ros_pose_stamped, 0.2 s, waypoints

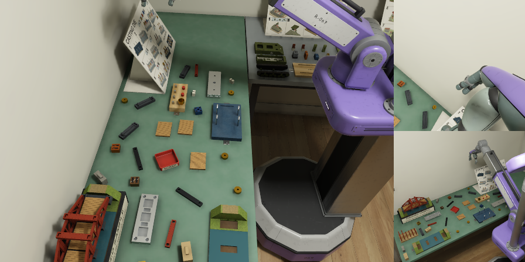R 727 -67 501, 0 0 -100, 100 0 0, 68, tips 15 6 122, 24 88 123, 6 90 123, -8 31 78, -18 33 70. Base. Camera 627 890 975, -2 -66 -75, -100 1 2
pose: {position: {x: 0.7274, y: -0.0665, z: 0.5011}, orientation: {x: -0.707, y: -0.707, z: 0.001, w: 0.001}}
gripper: {position: 0.0681}
thumb: {thumb_x: 0.0152, thumb_y: 0.0059, thumb_z: 0.1221}
index: {index_x: 0.0237, index_y: 0.0884, index_z: 0.1230}
middle: {middle_x: 0.0059, middle_y: 0.0898, middle_z: 0.1229}
ring: {ring_x: -0.0083, ring_y: 0.0311, ring_z: 0.0780}
little: {little_x: -0.0184, little_y: 0.0326, little_z: 0.0704}
base: {forward: 0.0000, left: 0.0000, turn_left: 0.000}

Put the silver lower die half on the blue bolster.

pose: {position: {x: 0.7229, y: -0.0566, z: 0.4332}, orientation: {x: -0.707, y: -0.707, z: 0.000, w: 0.000}}
gripper: {position: 0.0593}
thumb: {thumb_x: 0.0152, thumb_y: 0.0159, thumb_z: 0.1221}
index: {index_x: 0.0237, index_y: 0.0844, index_z: 0.1240}
middle: {middle_x: 0.0059, middle_y: 0.0838, middle_z: 0.1230}
ring: {ring_x: -0.0083, ring_y: 0.0311, ring_z: 0.0760}
little: {little_x: -0.0174, little_y: 0.0316, little_z: 0.0694}
